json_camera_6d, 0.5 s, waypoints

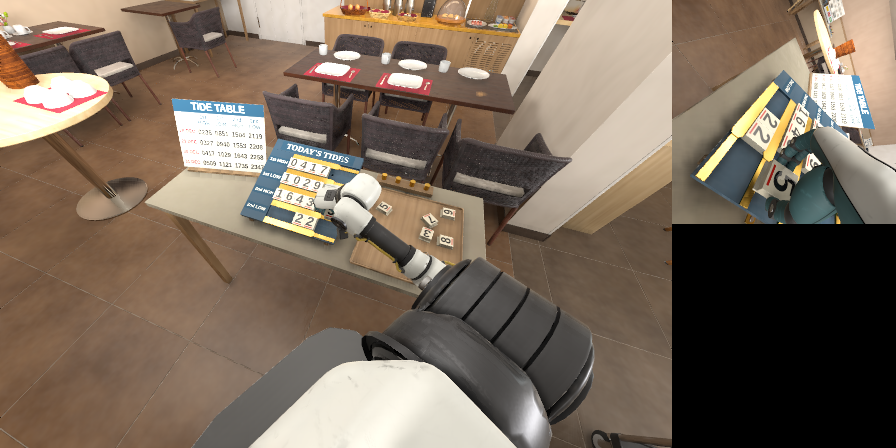R -16 -41 743, 13 24 96, -94 -28 20, 35, tips 16 21 124, 24 71 126, 7 71 125, -10 43 56, -22 42 51. Base. Head -40 50. Camera 674, 2 -62 -78
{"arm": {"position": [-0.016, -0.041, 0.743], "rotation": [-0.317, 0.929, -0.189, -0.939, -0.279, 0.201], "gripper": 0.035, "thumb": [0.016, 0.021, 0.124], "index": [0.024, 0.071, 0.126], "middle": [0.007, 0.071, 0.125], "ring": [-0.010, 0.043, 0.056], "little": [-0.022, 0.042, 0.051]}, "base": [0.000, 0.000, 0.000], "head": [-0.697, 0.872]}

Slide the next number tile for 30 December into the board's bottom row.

{"arm": {"position": [-0.020, -0.018, 0.744], "rotation": [-0.317, 0.929, -0.193, -0.939, -0.279, 0.201], "gripper": 0.020, "thumb": [0.018, 0.040, 0.120], "index": [0.023, 0.059, 0.123], "middle": [0.006, 0.062, 0.123], "ring": [-0.010, 0.043, 0.056], "little": [-0.021, 0.042, 0.051]}, "base": [0.000, 0.000, 0.000], "head": [-0.695, 0.870]}
